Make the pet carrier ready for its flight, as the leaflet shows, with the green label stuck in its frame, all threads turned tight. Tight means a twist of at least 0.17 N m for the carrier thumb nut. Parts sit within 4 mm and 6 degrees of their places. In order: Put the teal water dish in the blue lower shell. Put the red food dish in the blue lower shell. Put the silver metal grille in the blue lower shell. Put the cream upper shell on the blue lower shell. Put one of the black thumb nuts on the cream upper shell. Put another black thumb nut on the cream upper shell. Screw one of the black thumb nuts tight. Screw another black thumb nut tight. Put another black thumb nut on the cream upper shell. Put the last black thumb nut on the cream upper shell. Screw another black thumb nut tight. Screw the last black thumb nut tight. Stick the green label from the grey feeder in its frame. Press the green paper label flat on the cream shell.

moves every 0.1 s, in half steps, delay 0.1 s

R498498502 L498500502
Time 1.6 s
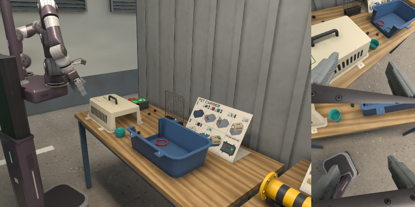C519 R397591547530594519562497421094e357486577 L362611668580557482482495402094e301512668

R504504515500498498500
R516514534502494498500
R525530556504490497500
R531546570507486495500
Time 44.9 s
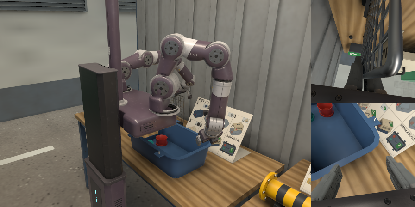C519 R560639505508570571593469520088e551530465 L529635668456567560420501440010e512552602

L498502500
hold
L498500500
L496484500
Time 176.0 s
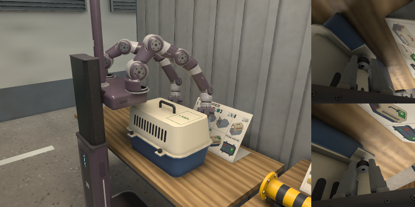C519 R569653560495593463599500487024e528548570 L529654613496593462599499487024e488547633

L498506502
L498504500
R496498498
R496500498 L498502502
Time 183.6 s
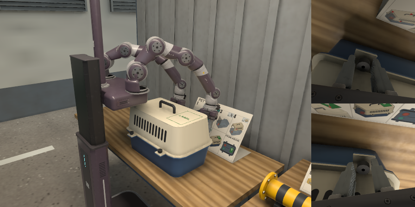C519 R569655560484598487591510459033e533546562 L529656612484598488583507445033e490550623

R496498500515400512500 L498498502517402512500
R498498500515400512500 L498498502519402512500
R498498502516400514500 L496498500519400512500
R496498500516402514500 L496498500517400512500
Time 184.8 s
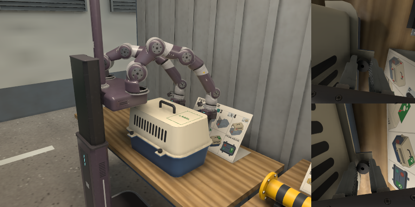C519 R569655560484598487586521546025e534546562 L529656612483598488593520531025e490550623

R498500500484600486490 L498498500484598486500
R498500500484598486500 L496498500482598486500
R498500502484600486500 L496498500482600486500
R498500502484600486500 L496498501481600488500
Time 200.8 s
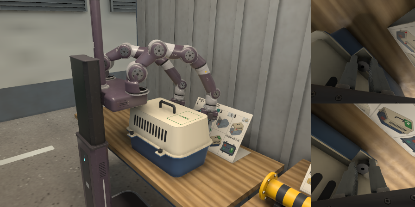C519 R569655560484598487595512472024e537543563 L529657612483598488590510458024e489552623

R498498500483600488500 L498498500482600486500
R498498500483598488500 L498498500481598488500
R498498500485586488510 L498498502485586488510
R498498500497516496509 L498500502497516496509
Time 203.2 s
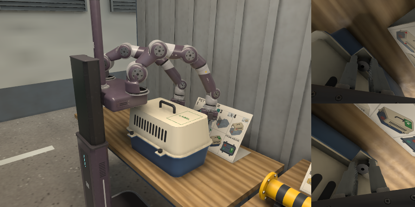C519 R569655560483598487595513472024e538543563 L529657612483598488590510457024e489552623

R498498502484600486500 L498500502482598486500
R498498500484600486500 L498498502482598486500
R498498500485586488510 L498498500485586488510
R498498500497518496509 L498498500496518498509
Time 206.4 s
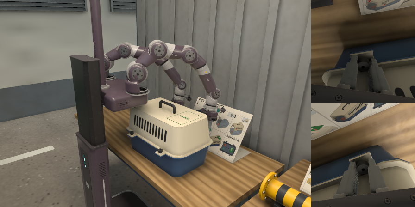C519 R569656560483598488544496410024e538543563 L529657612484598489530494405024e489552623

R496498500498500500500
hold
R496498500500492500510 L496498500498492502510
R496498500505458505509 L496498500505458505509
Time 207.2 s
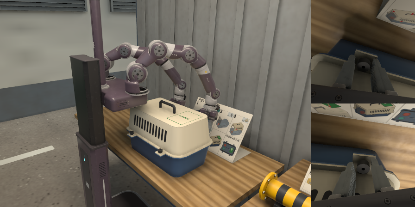C519 R569656560484598487590510458033e538543563 L529657612484598488583507444033e489552623

R498498502517400512500 L498498500519400512500
R498496502517400512500 L498498500517402512500
R496498500516400514500 L496498500517400512500
R496498500516402514500 L496498501517400512500
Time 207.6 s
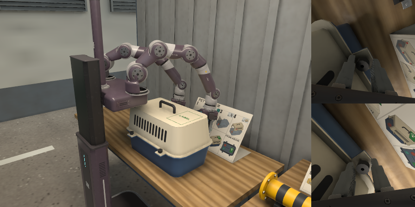C519 R569656560484598487592519533033e539543563 L529657612484598488597518517033e489552623

R498498500517400512500 L498498502519400512500
R498498500517400512500 L498498500518400514500
R498498502513416510482 L496498500515416512482
R496498501502484502500 L496498500502484502500
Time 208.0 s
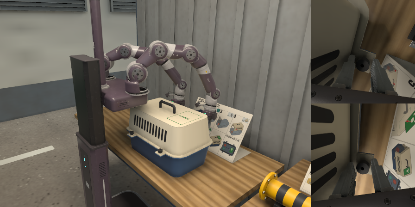C519 R569656560484598487546519587026e539542563 L529657612483598488559520578025e489552623

R496496501491558493500 L498498502489558493500
R496498500485594488500 L498498502483594488500
R496498500483600488500 L498498502482600486500
R496498500481602488500 L498498502481602488500
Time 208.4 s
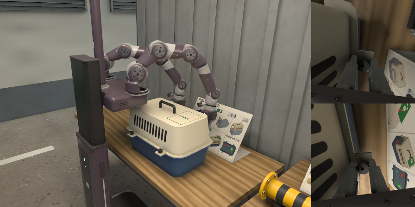C519 R569656560484598488587519546025e539542563 L529657612484598488593519531025e489552623

R496498500481598490500 L498498502481598488500
R496498500483600488500 L498498502482600486500
R498498502483600488500 L498498502482600486500
R498498502483600488500 L498498500484600486500
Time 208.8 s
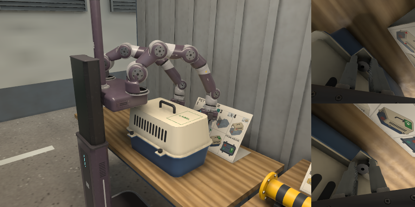C519 R569656560483598487595513472025e539543563 L529657612484598487590510457024e489552623

R498498502484600486500 L498498500484598486500
R498498500482600486500 L496498500482600486500
R498498500485586488510 L498498502485588490510
R498498502496520498509 L498500502496522498509
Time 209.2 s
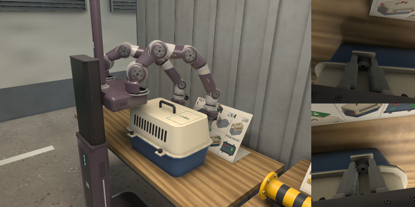C519 R569656560483598487554498416025e538543563 L529657612484598488541496409033e489552623

R498498500507448505500 L498500500507448505500
R496498500515414510500 L496498500515414510500
R496498500515406512500 L496496500517406512500
R498498500515406512500 L496498500517408512500
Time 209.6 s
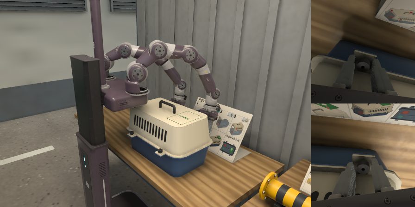C519 R569656560483598487588509454033e538543563 L529657612484598488581506441033e489552623

R500496502517406512500 L498498502517408512500
R498498502517408512500 L498498502517408512500
R496498500515408512500 L498498502517408512500
R496498500515408510500 L496498500517408512500
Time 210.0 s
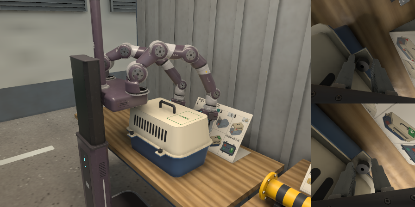C519 R569656560484598487595519524033e539543563 L529657612483598488598518508033e489552623

R498498500515408512500 L496498500517408512500
R498496500515408512500 L496498500517408510500
R496498501513420510482 L496498501513420510482
R496498501504486502500 L498498500502486502500
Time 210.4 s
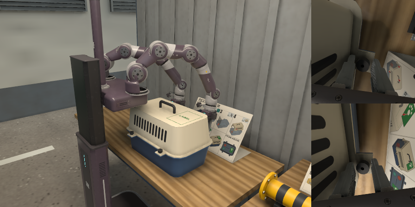C519 R569656560484598487558520579026e539542563 L529657612483598488570521568026e489552623

R496498500491556493500 L498498500491556493500
R498498500485590488500 L498498500485588488500
R496498501483596488500 L496498501481594488500
R496498501483594488500 L498498502481594488500
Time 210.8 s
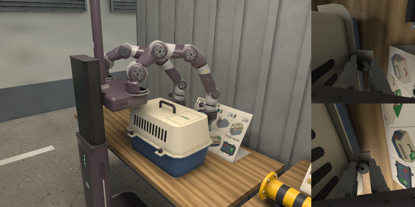C519 R569656560484598487591519537026e539542563 L529657612484598488596519522026e489552623

R498498500483594488500 L498498502483596488500
R498500500485596488500 L498498500483596488500
R496500500485594488500 L496498500483594488500
R496500500485594490500 L496498500483592488500
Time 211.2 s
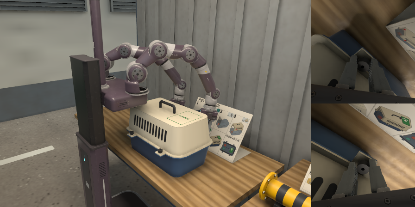C519 R569655560484598487594511467025e538543563 L529657612484598488587508452025e489552623

R496500500485588490500 L496498500485588490500
R496500500491554493500 L496498500491556495500
R498498500496522498500
L498500502
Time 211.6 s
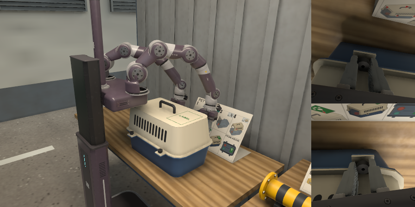C519 R569656560484598487572503431024e538543563 L529657612484598488560500420024e489552623

L498500502500500500500
hold
R498498500500504500500 L498500502500504500500
R498498500496520498500 L498500502496520498500
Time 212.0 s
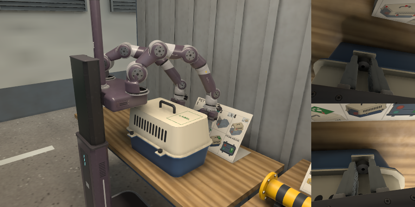C519 R569656560483598487571503430024e538543563 L529657612484598488560500420023e489552623

R498498500495534495500 L498500502495534495500
R498498502497526496500 L496500500497526496500
L496498500498510498500
hold
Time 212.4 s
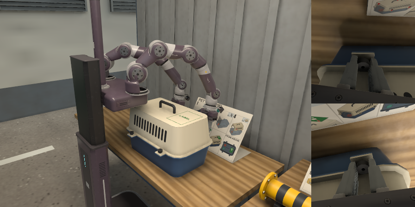C519 R569656560483598487559500419024e538543563 L529657612484598488546497411024e489552623

hold
hold
R496498500496520498500 L496498500494520497500
R496498500493534495500 L496498500493536495500
R496498500494526497500 L496498500495528495500
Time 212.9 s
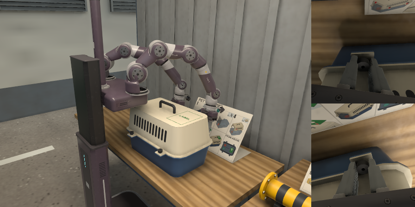C519 R569656560483598487548497413024e538543563 L529657612483598488534494406024e489552623

R498498502498510498500
hold
hold
R498498502506460503510 L498500500505460505510
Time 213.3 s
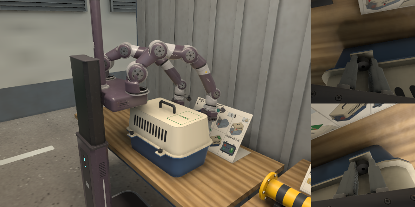C519 R569656560483598487545496411024e538543563 L529657612484598488530493405024e489552623

R498498502513420510500 L498500500513420510509
R498498500517404512500 L498498502517404512500
R498498500517404512500 L496496501517404512500
R498498500517404512500 L496498500517404510500
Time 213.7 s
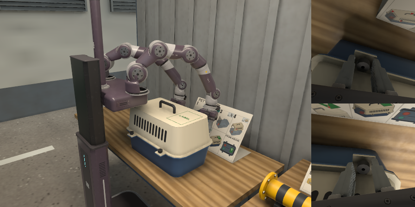C519 R569656560483598487590509456034e539543563 L529657612483598488582507443033e489552623

R496498500513416510481 L498498500515416510482
R496498500502486500500 L498498500502486502500
R498498502491560493500 L498498500489558493500
R498498500485594488500 L498498500483594488500
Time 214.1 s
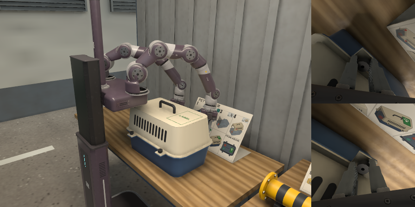C519 R569656560484598487594512469025e539543563 L529657612484598487589509455025e489552623

R498498500483594488500 L498498500483594488500
R498498500491558493500 L498498500491558493500
R498498500496524498500 L498498502496522498500
hold
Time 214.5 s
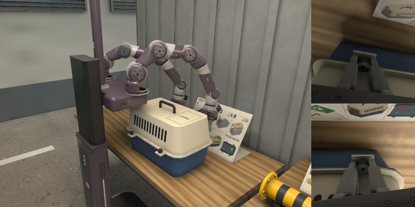C519 R569656560484598487572503431024e538543563 L529657612484598488560500420024e489552623

hold
R498496500500500500510 L498498500496520498500
L498498500495534495500
R498494500 L498498500495526495500
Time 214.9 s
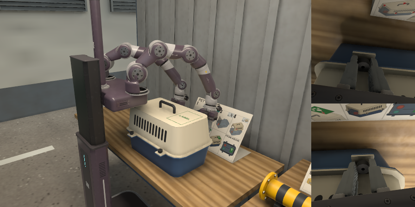C519 R569656560483598487572503430034e538543563 L529657612483598488550498413024e489552623

R498492502
R498482502500496500500
R500472502502492500500
R500462504502486502500
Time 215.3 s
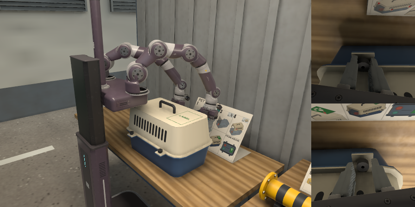C519 R570652561484598487574503433034e538540563 L529657612484598488546497411024e489552623

R501456504502482502500
R502464502502484502500
R500474502502490502500
hold
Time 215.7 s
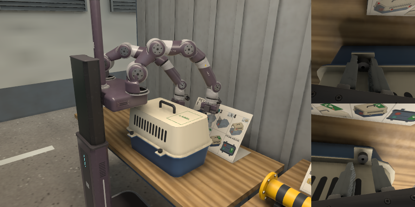C519 R570645561484598487581505441034e536535563 L529657612484598488546496411024e489552623

R498494500500498500500
hold
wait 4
L496496498
hold
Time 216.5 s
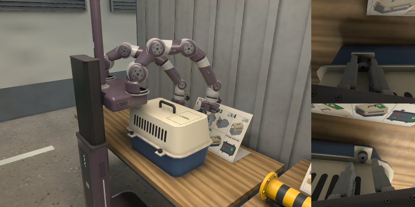C519 R570645561484598486581506442034e536535563 L529657612484598488546496411024e489552623

hold
hold
L496496498496520498500
L496496498493536495500
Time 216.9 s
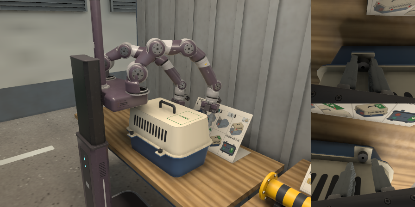C519 R570645561484598486581506442034e536535563 L529657612483598488541496409024e489552623

L498498498495528495500
hold
L500498500
hold
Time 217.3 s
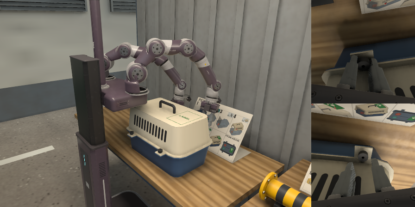C519 R570644561484598486581506442034e536535563 L529657612483598488530494405024e489552623

L500498500498494498510
L500498500506458503509
L498498500513418510500
L496498500517400512500
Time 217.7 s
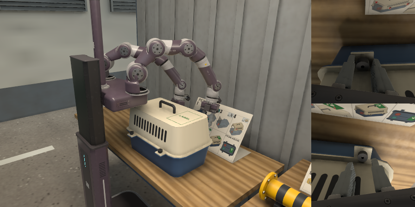C519 R570645561484598486581506442034e536535563 L529657612484598488558499419033e489552623

L496498501519396512500
L498498500519396512500
L498498500518398514500
L498498500518398514500
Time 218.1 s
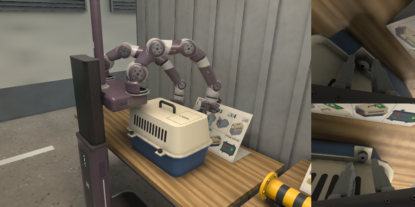C519 R570645561484598486581506442034e536535563 L529657612483598488598515484033e489552623

L498498502517404512500
L496498501509440507500
L496498501504478502500
hold
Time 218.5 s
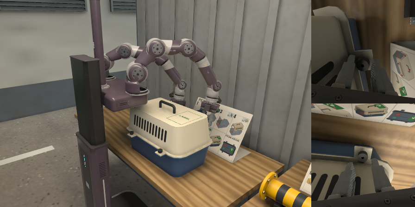C519 R570645561484598486581506442034e536535563 L529657612483598488593520532033e489552623

L496498500500502500467
hold
L498498500
hold
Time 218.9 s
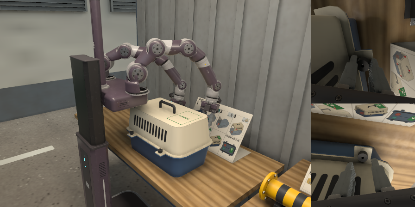C519 R570645561484598486581506442034e536535563 L529657612483598488593520531025e489552623

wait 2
L498498500496522498500
L498498500491544493500
L498498500489554493500
L498498502491552493500
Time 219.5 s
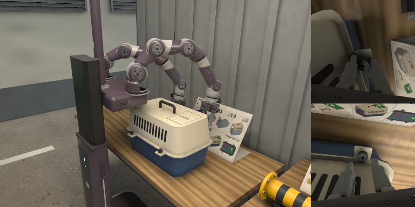C519 R570645561484598487581506442034e536535563 L529657612484598488598518510025e489552623

L498498502493538495500
L498498500500498500500
L498498500
hold
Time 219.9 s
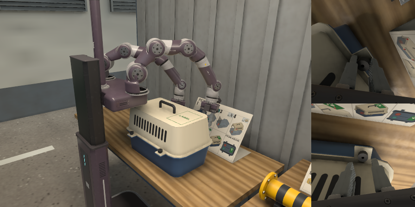C519 R570645561484598486581506442034e536535563 L529657612484598488599515496025e489552623

hold
hold
L498498500494532497500
L498498500489566493500
L498498502487580490500
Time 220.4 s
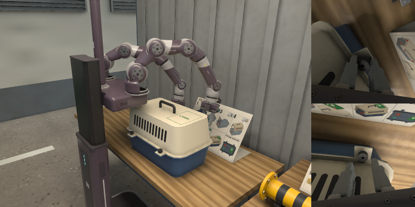C519 R570645561484598486581506442034e536535563 L529657612484598488597514481026e489552623

L498498502485582488500
L500498500485582488500
L500498500487576490500
L500498500493548495500
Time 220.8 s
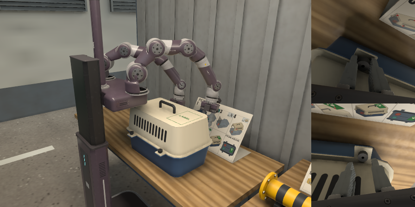C519 R570644561484598486581506442034e536535563 L529657612485598488569502428025e489552623

hold
hold
hold
L498498498496516498500
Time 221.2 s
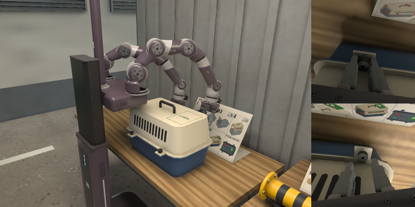C519 R570645561484598486581506442034e536535563 L529657612484598488559500419023e489552623

L498498498495528495500
L498498500497522496500
hold
hold
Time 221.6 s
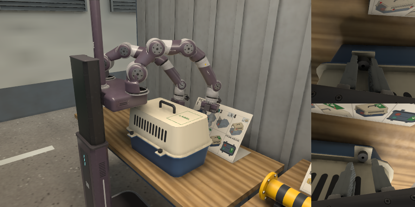C519 R570644561484598486581506442034e536535563 L528657612484598488548497412024e489552623

R504474500501500492500 L500498500498502498510
R510450501502500482500 L500496500
R512434501505498474500 L500496500
R514428502506498470500 L496494500500500500500
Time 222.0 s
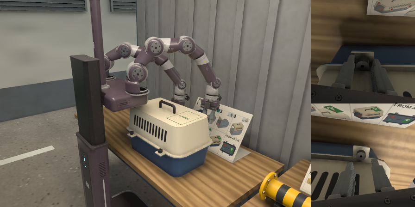C519 R572638561492599488582499442034e530526562 L529656612484598488547497412034e489552623

R512424501506498468500 L498478502502494500500
R506426501506498468500 L500460504502488500500
R500424502508498469500 L501448508504480500500
R495424505508500469540 L498444516506476501500
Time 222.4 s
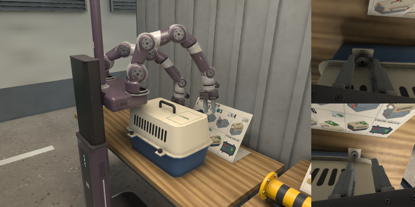C519 R575622561517598493580482443034e517512560 L529651612484598488553498415034e487546623

R494434503505500474540 L489448541507476493500
R494450503504498484540 L473460567510480483500
R496474503501500492520 L463474584511480479500
R498490502500500498500 L459480590511478477500
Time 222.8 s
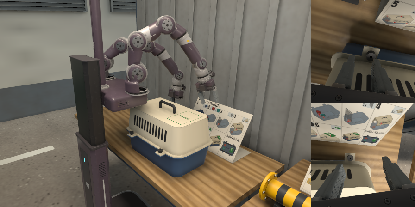C519 R574610562533594497577471443094e507505558 L526641623494600492566498425034e480532629

L456486591513476475500
L455492587513476473500
L454496581511476473500
L452498577509476475500
